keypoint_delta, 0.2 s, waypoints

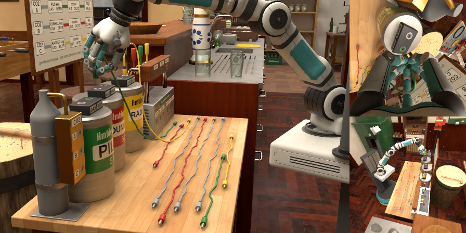R -218 179 1127, -47 87 13, -66 -45 61, 12, tips 0 -14 143, 12 -4 143, 9 10 143, -10 10 143, -12 -4 142. Base. Camera 547, 0 27 96, 100 0 0

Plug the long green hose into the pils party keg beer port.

R484507505485490521499497504t500508495i487504492m492490492r510490491l513504492 B500500500
